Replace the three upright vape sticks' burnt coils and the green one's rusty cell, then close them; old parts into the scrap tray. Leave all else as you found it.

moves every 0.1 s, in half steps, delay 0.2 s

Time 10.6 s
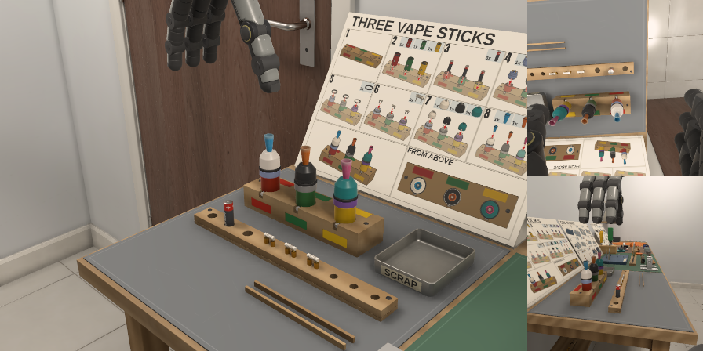C524 R485545449500600500439500579152t500408676i530590678m500590678r470590678e459412357

hold
Ri500503499r500503499
Ri500513494r500513494
Ri500520490r500520490
Ri500528483r500528483
Ri500522485r500522485
Ri500511491r500511491
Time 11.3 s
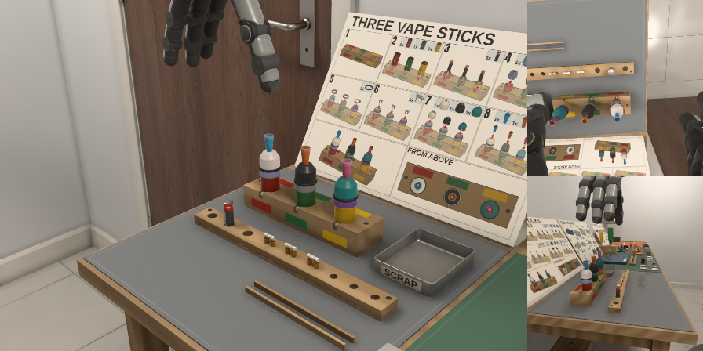C524 R485544449500600500439500579152t500408676i530611668m500590678r470611668e459412357

Ri500505495r500505495
Ri500504497r500504497
hold
R506500500500514500500t500504500m500497500
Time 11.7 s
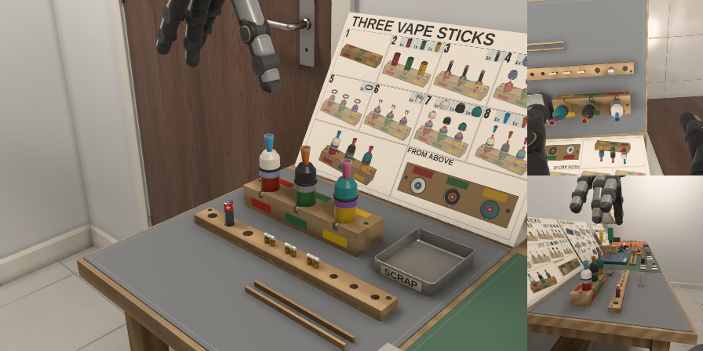C524 R485544449500600500439500579152t500407676i530623658m500590678r470623658e459412357

R513500499500534500500t500507500m500493500
R522502498502554501500t500510500m500490500
R531502497502572501500t500510499m500490499
R537504497500582500500t500510499m500490499
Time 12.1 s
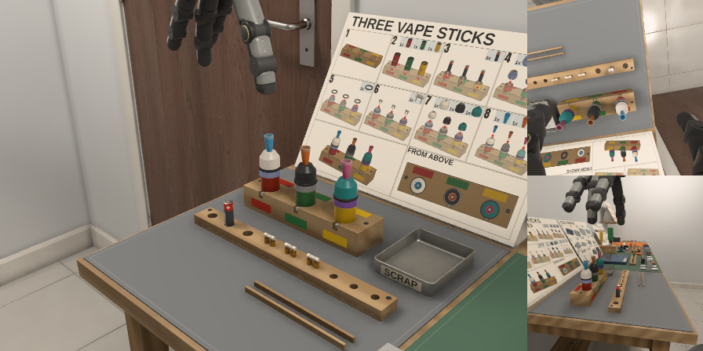C524 R488545449500600500460500592145t500414676i530625657m500583679r470625657e458412358

R537508499500586500500t500508500m500490500
R535510498500584500500t500507500m500490500
R535510498500582500500t500506500m500489500
R535512498500582500500t500507500m500489500
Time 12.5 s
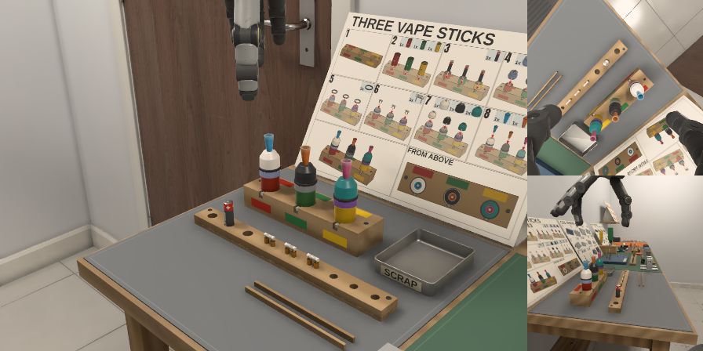C524 R496546449499600500523500597122t500425676i530625657m500570678r470625657e458413361

R535514498500580500500t500507500m500489500
R533516498501576498500t500508499m500489500
R531516497501576498500t500508500m500488500
R531516497500574500500t500509500m500488500
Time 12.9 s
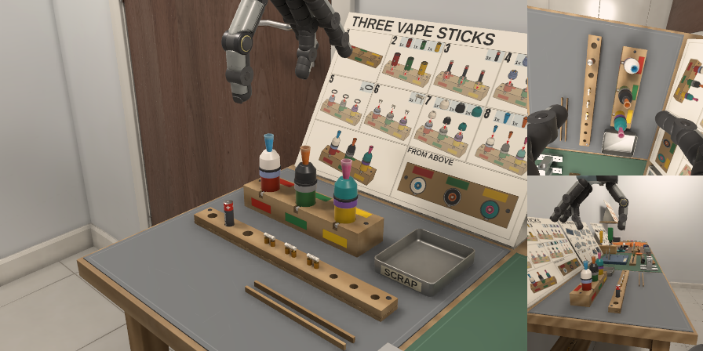C524 R504549448500600500575500566101t500433676i530625657m500556678r470625657e458415365

R530516499500570500500t500509500m500488500
R529516498501566498500t500509500m500488500
R524516499501562498500t500509500m500488500
R524514499500556500500t500509500m500495500
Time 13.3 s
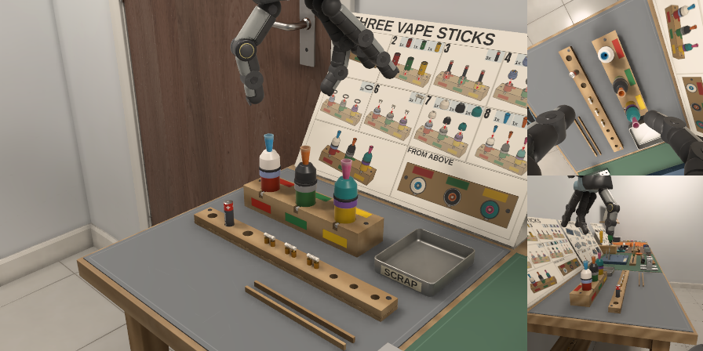C524 R510553448500600500598500517077t500442676i530625657m500542678r470625657e458417370

R522514498500552500500t500510500m500495500
R518510498500542500500t500511500
R513506499501528498500t500511500
R511506500501520498500t500512500
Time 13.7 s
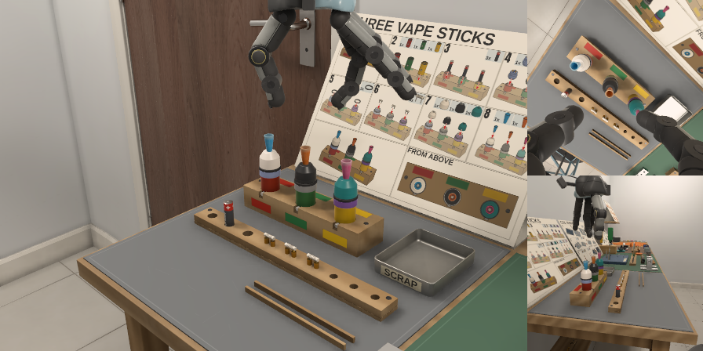C524 R515556448499600500598501478059t500453676i530625657m500535678r470625657e458419374

R507504498500516500500t500503499i500499501m500493499r500499501
R504502500500510500500t500501500i500501500m500499500r500501500
R502500501500504500500t500502500m500501500
R500500500t500504500
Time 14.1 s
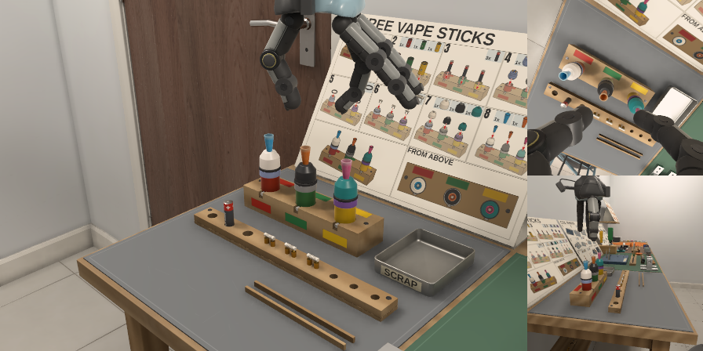C524 R517557448500600500594500466047t500460676i530625657m500531678r470625657e458420376

Ri500499501r500499501
hold
R496512500
R489530502
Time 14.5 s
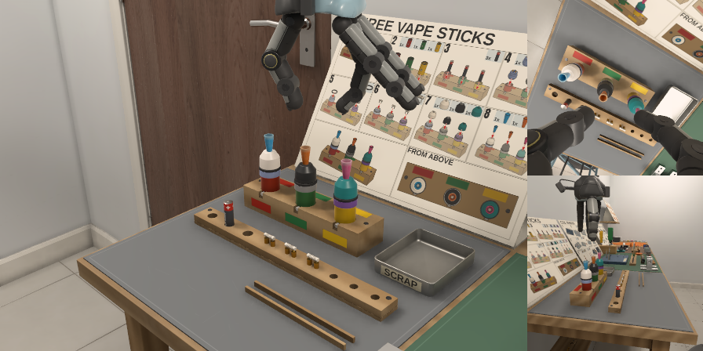C524 R517557448500600500594500466046t500464676i530624657m500533678r470624657e458420376

R481552504t500504500m500497500
R477570504t500503499m500496499
R481580504t500508498i500497503m500488497r500497503
R490580503t500502500i500500499m500499500r500500499
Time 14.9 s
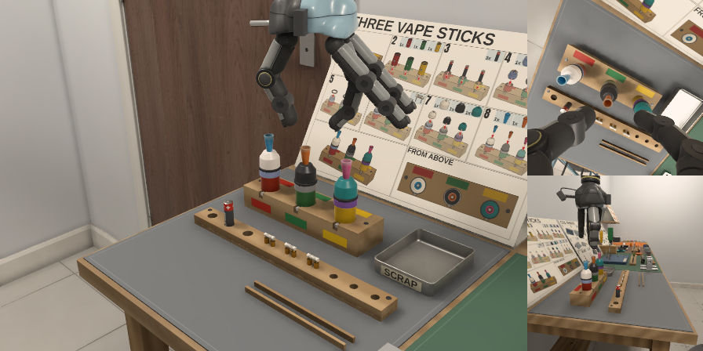C524 R513567448500600500594500466042t500466676i530624657m500531678r470624657e459423380

R497566501t500505499i500499500m500494499r500499500
R501546498t500498501i500502498m500504502r500502498
R499524497
Rt500498501
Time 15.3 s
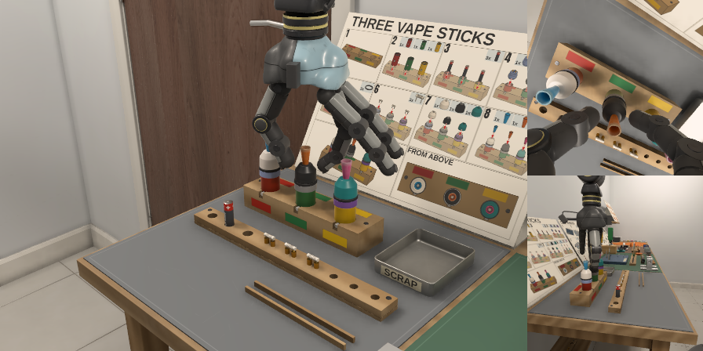C524 R512582449500600500594500466033t500470675i530623658m500526677r470623658e462429387

R500500500
Rm500501500
Rm500499500
Rt500504500m500496500
R501500498t500505500m500495500
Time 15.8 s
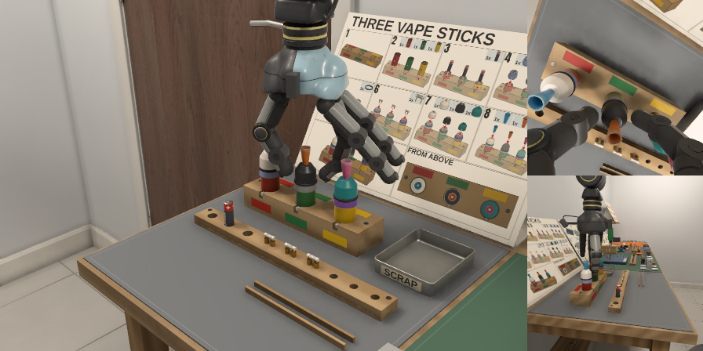C524 R512583449500600500594500466038t500468676i530624657m500529678r470624657e463430387

Rt500505500m500495500
Rt500505500m500495500
R500500500500494500500t500502499m500497499
R500500500500486500500t500506498i500495504m500490497r500495504
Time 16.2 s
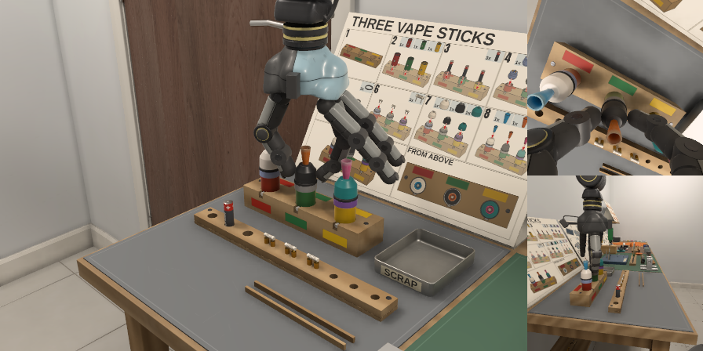C524 R512583449500600500594500466029t500472676i530624657m500524678r470624657e463430387

R500500500500478500500t500512496i500493506m500482493r500493506
R500500500500470500500t500514495i500492506m500478491r500492506
R500500500500460500500t500514495i500492506r500492506
R500500500500450500500t500515495i500492506m500478492r500492506
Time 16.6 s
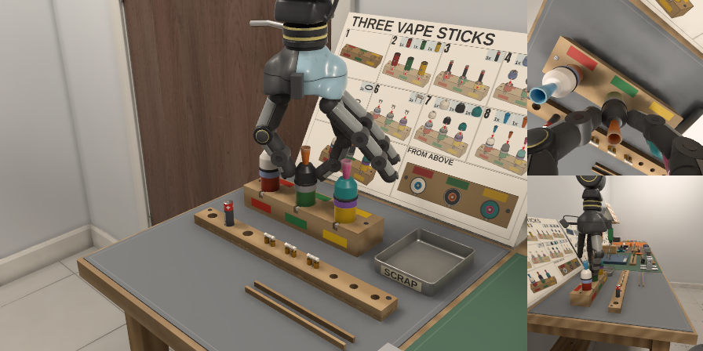C524 R512583449500600500598500481026t500473675i530618662m500522677r470618662e465430386

R500498500500440500500t500515495i500492505r500492505
R500498500500432500500i500492505r500492505
R500498500500422500500i500492505r500492505
R500498500500410500500i500492505r500492505
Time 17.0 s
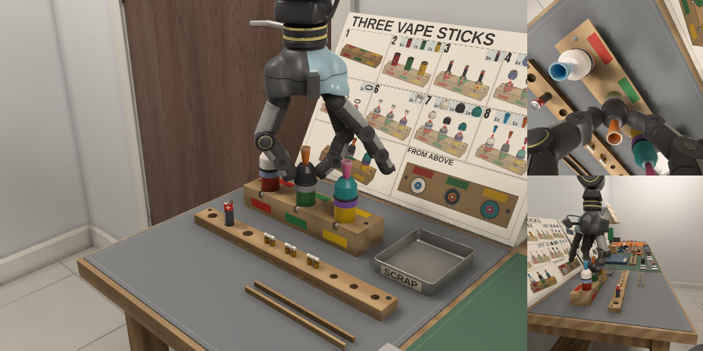C524 R512583449500600500597500525025t500474675i530608669m500522677r470608669e469429383

R500498500500402500500i500492505r500492505
R498498499499400502500i500492504r500492504
R498498499499400502500
R498498499500402500500
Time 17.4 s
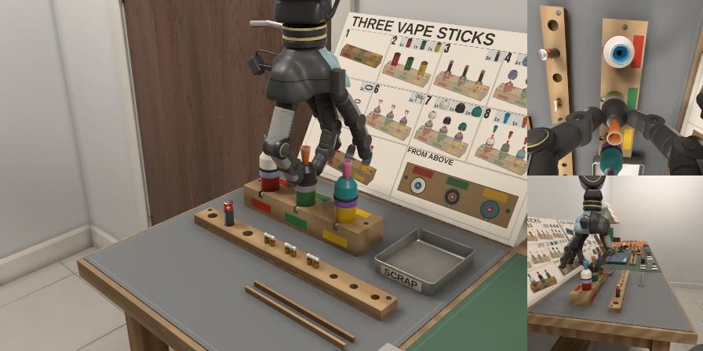C524 R512583449501600500556500583025t500474675i530599674m500522678r470599674e477430378

R498498499500410500500i500497501m500478491r500497501
R498498499499426502500
R499498497499448502500
R499498497500476500500
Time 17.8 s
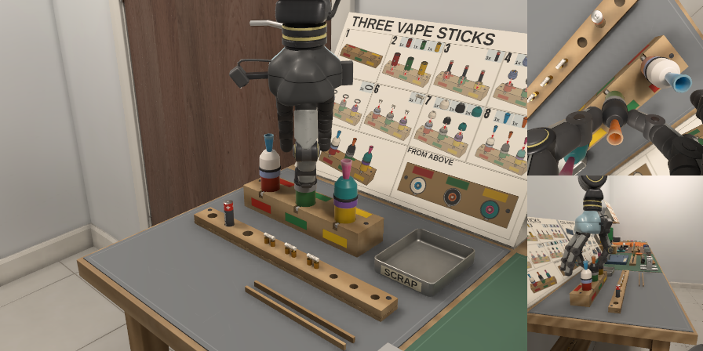C524 R512583449500600500492500600025t500474675i530595676m500522678r470595676e485431373

hold
hold
R499498497499506502500t500512496m500480493
R499498497499512502500t500505499m500492498
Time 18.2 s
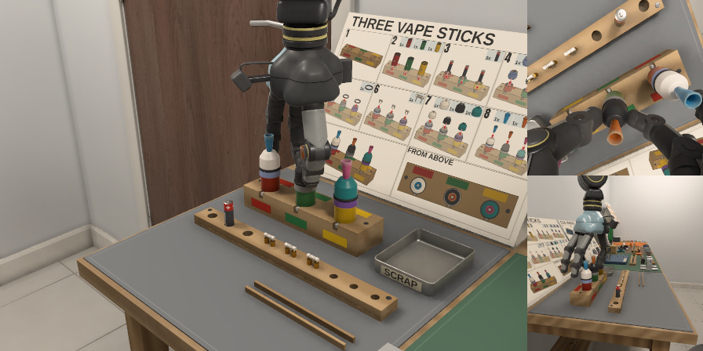C524 R512583449500600501481499598025t500474675i530594676m500523678r470594676e486432372

R499498497498530499500t500499500m500500501e492498505
R498500499498550499500m500501500
R498500499500576500500
R500500500500594500500t500499500m500500499
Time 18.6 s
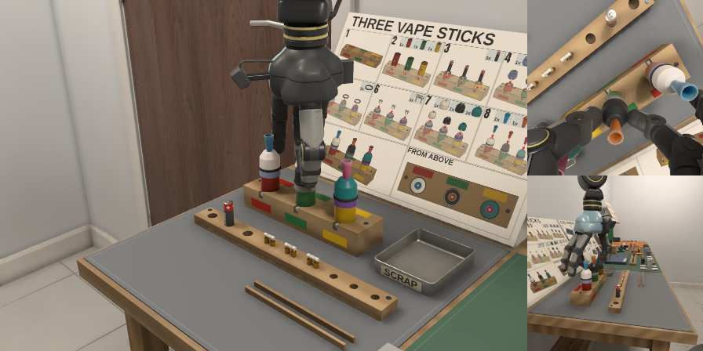C524 R512583449500600500502500600029t500473676i530594676m500525679r470594676e484431373

R498500499500600500500t500498500m500501499
R500500500500602500500t500493500i500507497m500506500r500507497
R500500500500602500500t500493500i500516491m500507500r500516491
R500498500500600500500t500496500i500517491m500505500r500517491
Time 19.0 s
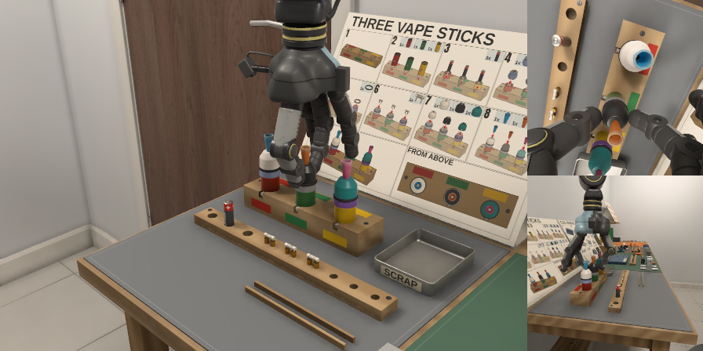C524 R512583449500600500569500572033t500470676i530595676m500527678r470595676e476430379

R500500500500600500500i500516490r500516490
R500500500500598500500t500502500i500517487m500498500r500517487
R500500500500584500500t500505500i500513490m500494500r500513490
R500498500500566500500t500508500m500491500
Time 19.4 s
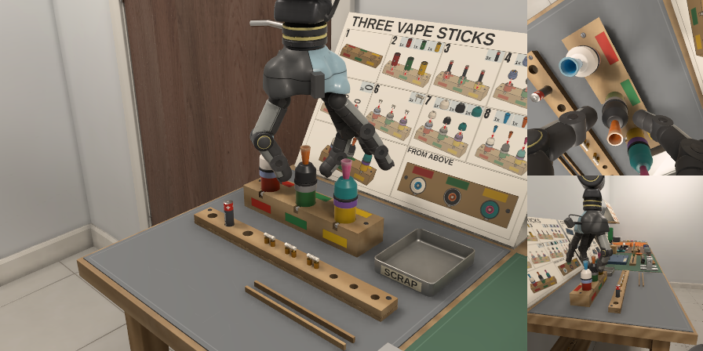C524 R512583449500600500600500504042t500467676i530616663m500531678r470616664e467429384

R501500498500544500500t500504500m500495500
R501500498500524500500t500504500m500495500
R498500499500502500500t500501500m500499500
R500500500500484500500t500503499i500498502m500494498r500498502
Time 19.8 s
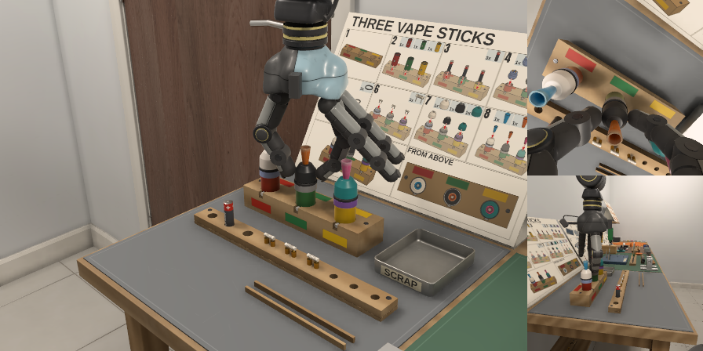C524 R512583449500600500595500467029t500472676i530625657m500525678r470625657e463430387

R500500500500458500500t500506498i500494505m500489496r500494505
R500500500500434500500t500508497i500491508m500487495r500491508
R500498500500416500500i500492507r500492507
R500498500500406500500i500492506r500492506
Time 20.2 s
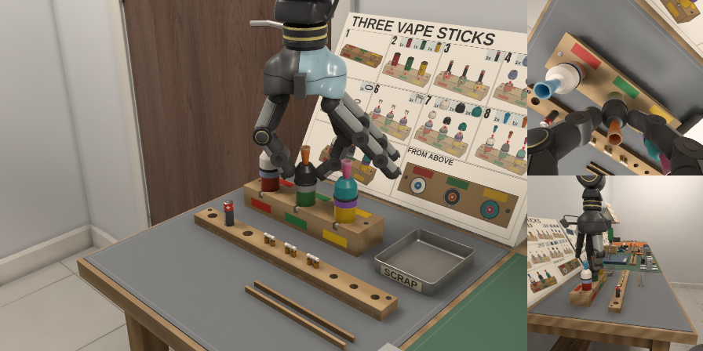C524 R512583449500600500600500496027t500473675i530620661m500523677r470620661e466429385

R500498500500400500500t500507498i500492506r500492506
R500498500500398500500i500494504r500494504
R500498500500400500500i500498501r500498501
R500498500500400500500
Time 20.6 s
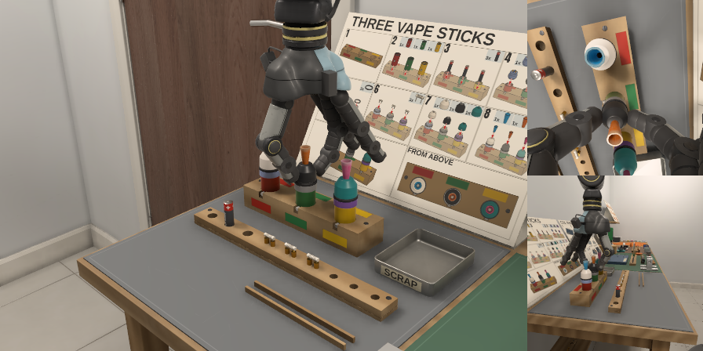C524 R512583449500600500576500565026t500474675i530608670m500523677r470608670e474430380

R500498500500400500500
R500498500500404500500e546508470
R500498500500420500500
R503498499500440500500t500506499i500504498m500491498r500504498
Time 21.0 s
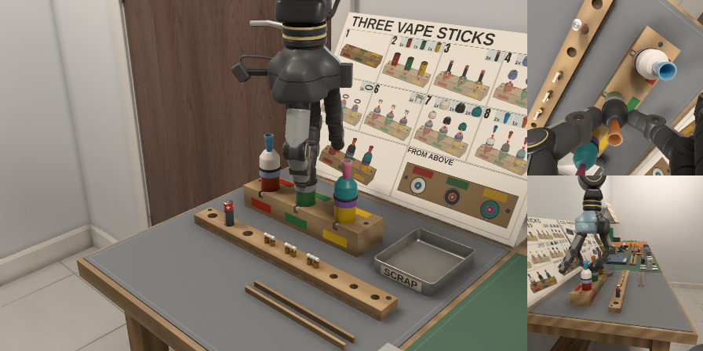C524 R512583449500600500510500600026t500474675i530603673m500523677r470603673e483431374

R500498500t500502499i500502499m500497499r500502499
R500498500500502500500t500499500i500499500m500501500r500499500
R500498500500528500500i500498501r500498501
R500500500502550501500t500499500
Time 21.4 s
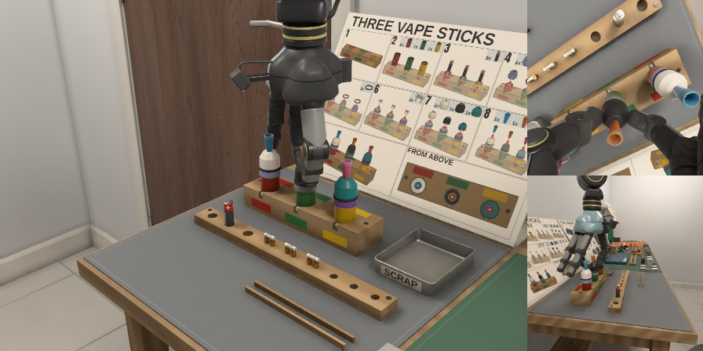C524 R512583449501600500485500599028t500473675i530604673m500524678r470604673e486432372

R498500499502574501500t500499500i500497502m500501500r500497502
R498500499499592502500t500497500i500501500m500504500r500501500
R498500499499600502500t500494500i500509494m500506500r500509494
R500500500500600500500t500495500i500515490r500515490
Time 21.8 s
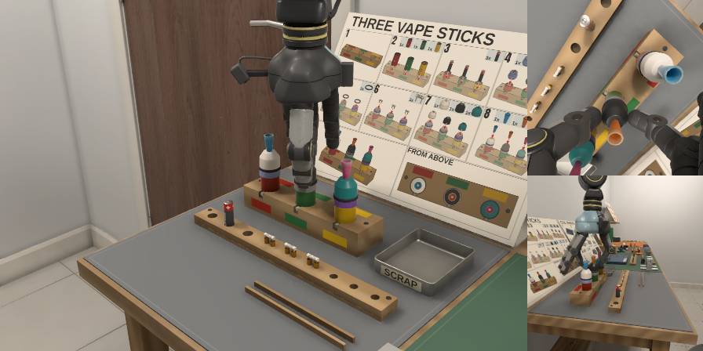C524 R512583449500600500537500593032t500471675i530602674m500526678r470602674e480430376

R499500497500600500500i500511492r500511492
R498500499500600500500i500515488r500515488
R500500500500600500500i500511491r500511491
R500498500500598500500t500501500i500512490m500499500r500512490
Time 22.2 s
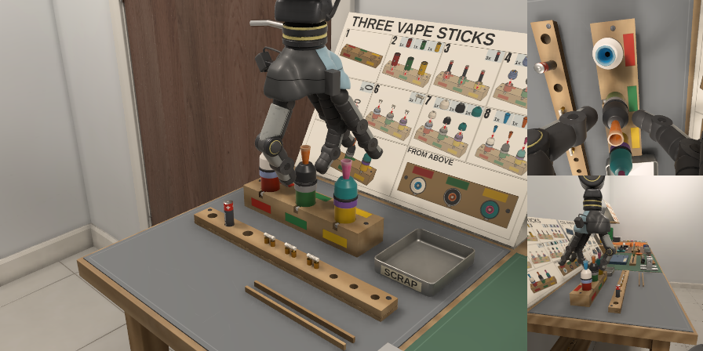C524 R512583449500600500591500541041t500467676i530613667m500531678r470613667e471429382

R500498500500584500500t500505500m500495500
R500500500500568500500t500508500m500492500
R501500498498544499500t500504500m500496500
R500500500498522499500t500504500m500496500
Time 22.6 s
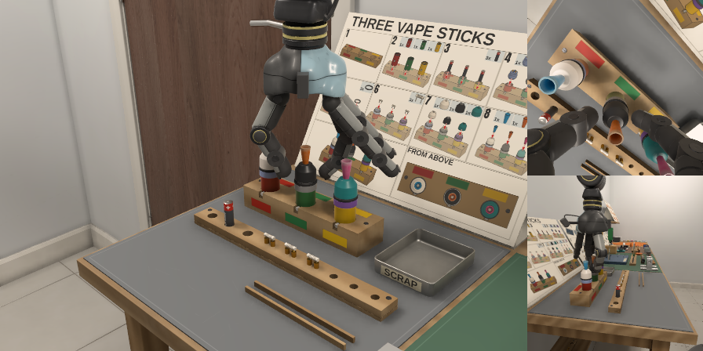C524 R512583449499600501597501477034t500470675i530622660m500527678r470622660e464429386

R500500500501502498500t500504500m500496500
R500500500501484498500t500502500i500502498m500495499r500502498
R500500500500460500500t500505498i500499501m500491497r500498501
R500500500500436500500t500507497i500494505m500487495r500494505
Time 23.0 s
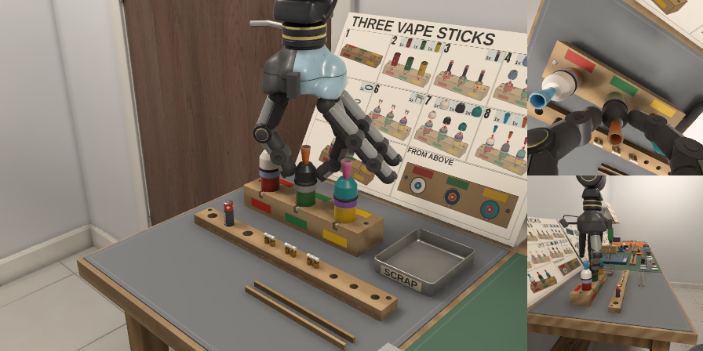C524 R512583449500600500596500472028t500473676i530622659m500525678r470622659e463429387

R501500498500416500500i500491507m500488496r500492506
R500498500500404500500t500508498i500491507m500487496r500494505
R500498500500400500500i500492506r500496503
R500498500500400500500i500493505r500498501
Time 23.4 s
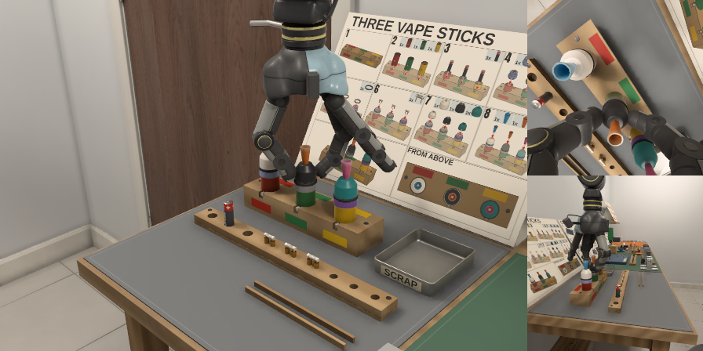C524 R512583449500600500595500532026t500474675i530614666m500524677r470611668e470429383

R500498500500400500500i500496502r500498501
R502498501499398502500
R502498501499398502500i500499500r500496502e548510469
R500500500500404500500i500494503r500495503
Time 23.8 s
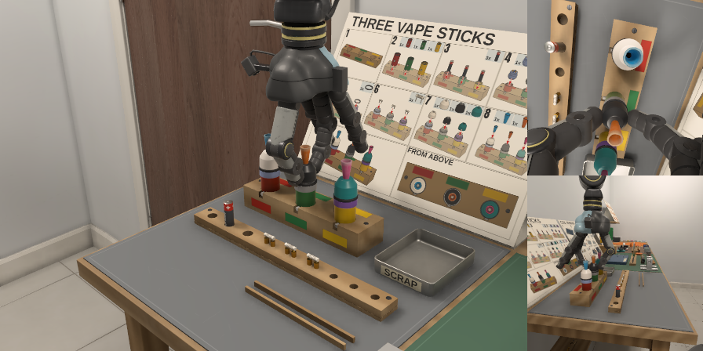C524 R512583449500600500546500589026t500474675i530607670m500523678r470608670e478430377

R500498500500420500500i500492504r500494503
R500498500500440500500i500493504m500488496r500495503
R500498500500468500500i500494503r500496502
Ri500495502r500496502
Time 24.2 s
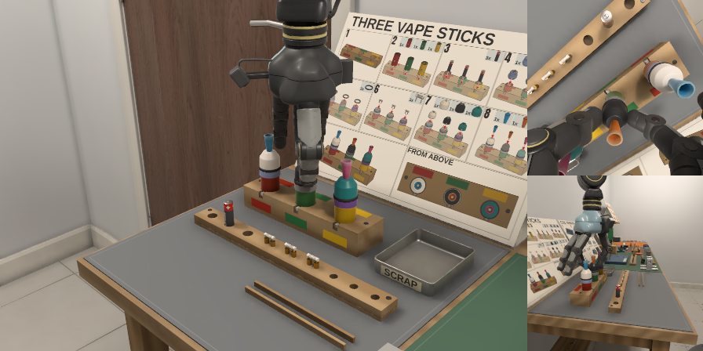C524 R512583449500600500485500599026t500474676i530600674m500523678r470602673e486432372

hold
hold
Ri500499501r500498501
hold
hold
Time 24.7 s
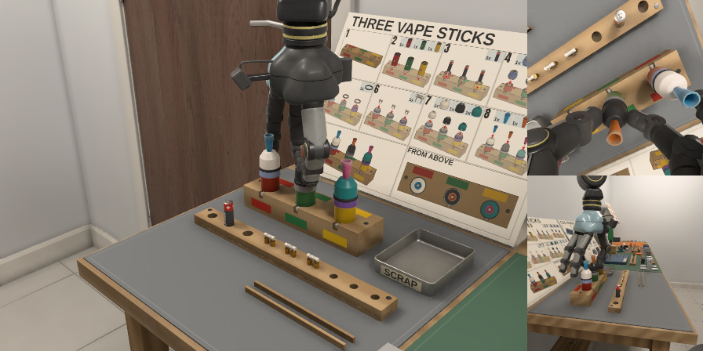C524 R512583449500600500482500598026t500474675i530595676m500523678r470597676e486432372

hold
R500498500500504500500t500504499m500494498
R500498500500510500500t500501500m500499500
R500498500500528500500t500499500m500501500
R500498500500548500500
R501498498500574500500t500499500m500501500
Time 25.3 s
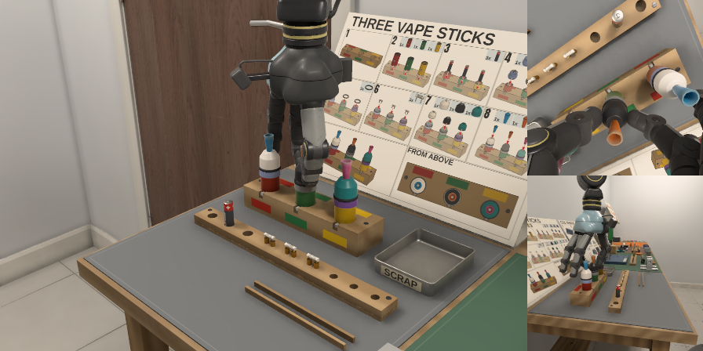C524 R512582449500600500488500599028t500473676i530595677m500524678r470597676e485431373

R498500499500592500500t500499500i500501500
R498500499500600500500t500495500i500502499m500505500r500502499
R498500499500600500500t500494500i500515492m500506500r500514492
R501500498500600500500t500496500i500516491r500517490
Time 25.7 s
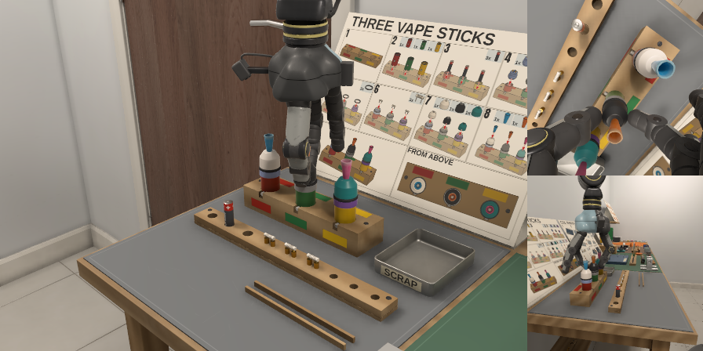C524 R512582449500600500546500589031t500471676i530596677m500526678r470597676e477430377

R500500500500600500500t500498500i500516490r500516490e466496521
R500500500500600500500i500512491r500513490
R501500498500598500500t500502500i500514489m500498500r500512490
R498500499501584498500t500505500m500495500
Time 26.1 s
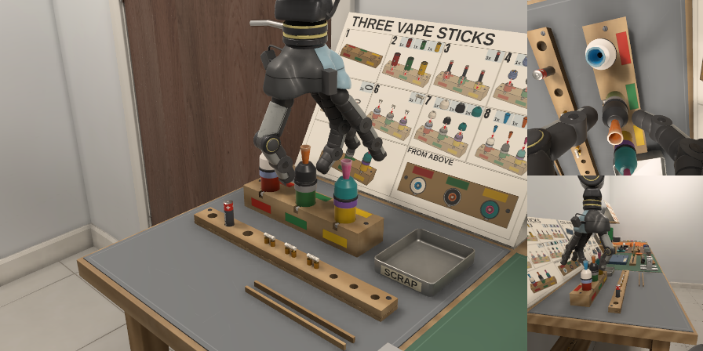C524 R512582449500600500595500532041t500467676i530612667m500531678r470615665e469429383

R498500499501568498500
R500498500500544500500t500505500i500502498m500495500
R502500501500522500500t500505500m500495500
R500500500500502500500t500501500m500499500
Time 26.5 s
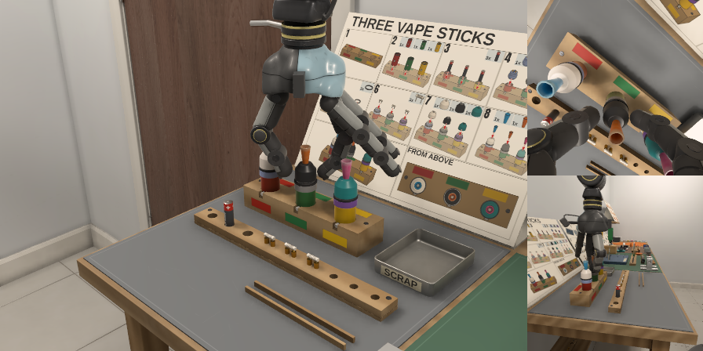C524 R512582449500600500596500473033t500471676i530624657m500527678r470624657e463429386

R498500499500484500500t500504499i500500499m500495499r500498502
R501500498500460500500t500506498i500498502m500490497r500493506
R500500500500436500500t500509497i500494505m500486495
R500500500500416500500i500493506r500492506
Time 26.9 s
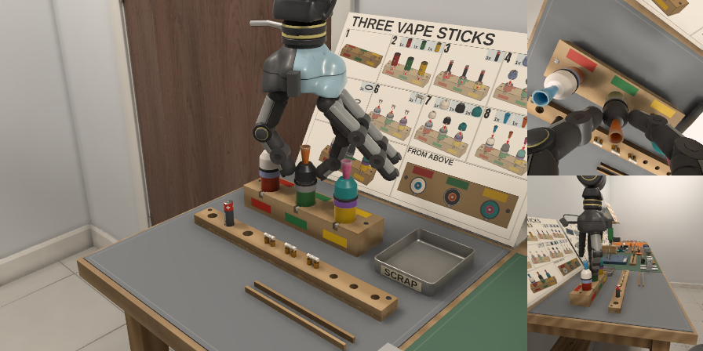C524 R512582449500600500597500476028t500474676i530621661m500525678r470624658e465429386

R500498500500404500500i500492506m500487496r500492506
R500498500500400500500t500508498i500494504r500492506
R500498500500400500500i500495503r500492505
R500498500500398500500i500495503r500492505
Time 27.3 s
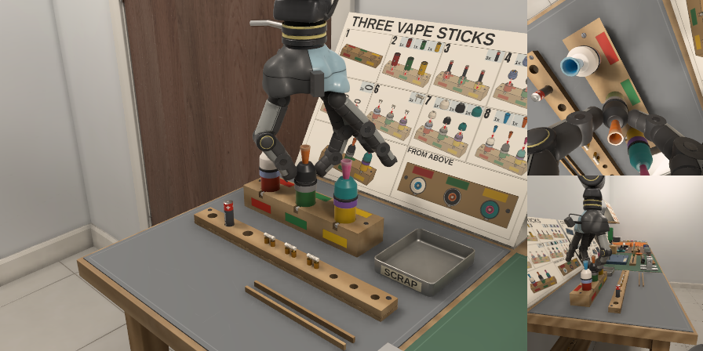C524 R512582449500600500591500541026t500474675i530612667m500524678r470614666e472429381

R500498500500398500500i500494504r500492505
R502498501500400500500i500493504r500492505
R502500501500404500500i500495503r500493504
R500500500500420500500
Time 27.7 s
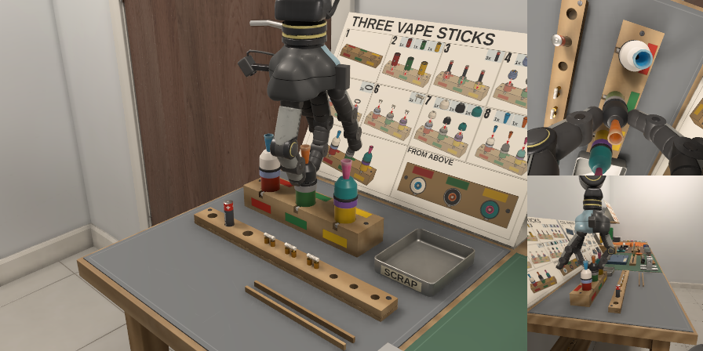C524 R512582449500600500536500593026t500474676i530606671m500524678r470604672e480430375

R500498500500442500500t500507498m500491497r500499501
R500498500500472500500t500502499m500497499r500501499
R500500500500500500500t500499500i500501499m500501500r500502499
R500500500500528500500
